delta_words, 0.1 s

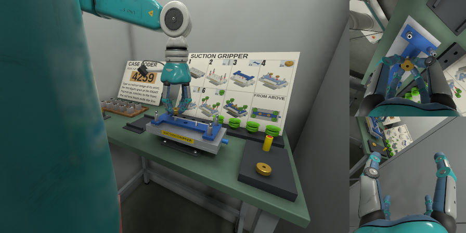R 424 -47 -132, -13 17 98, 97 -20 16, 126, tips 0 -73 123, 72 0 123, 0 72 123, -72 0 123. L 3 142 389, -1 100 -1, -76 0 65, 20, tips 0 17 122, 17 0 123, 0 -17 123, -17 0 123. Base. Head 59 23. Camera 253, 0 40 92, 100 0 0

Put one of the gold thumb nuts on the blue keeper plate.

L down 3 close 14t500484491i477500486m500522487r522500487 B500500500
